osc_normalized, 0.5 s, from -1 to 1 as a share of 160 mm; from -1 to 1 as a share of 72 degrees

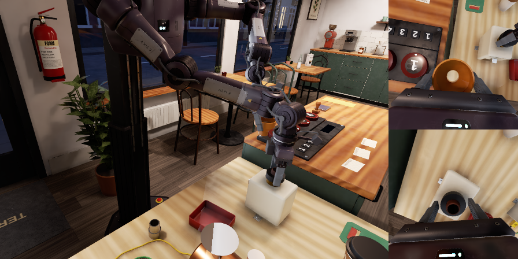R 625 -87 152, 0 0 -100, 33 -95 0, 72. L 525 131 219, 38 -8 -92, -19 -98 0, 84. Base. Camera 680 -749 595, -43 79 -44, 86 50 5

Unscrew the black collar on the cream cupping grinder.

[0.002, -0.004, 0.000, -0.004, -0.004, -0.021, 0.41, 0.000, 0.000, 0.000, 0.000, 0.000, 0.000, -0.42, 0.000, 0.000, 0.000]
